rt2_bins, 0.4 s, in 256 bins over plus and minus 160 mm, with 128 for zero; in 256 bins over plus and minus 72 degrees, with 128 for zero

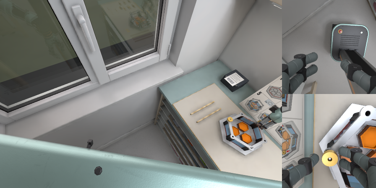R 468 -621 104, 0 0 -100, -70 72 0, 33, tips 0 -26 146, 12 24 146, -12 25 147. L 131 239 107, 0 0 -100, 0 -100 0, 38, tips 0 28 146, 12 -27 147, -12 -27 147. Base. Camera 119 9 826, 51 8 -86, 15 -99 0

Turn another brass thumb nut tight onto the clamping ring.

0 128 128 128 128 128 130 191 128 130 128 128 127 128 128 126 128 128 128 128 128 128 128 177 128 128 128 128 128 128 128 128 128 128 128 128
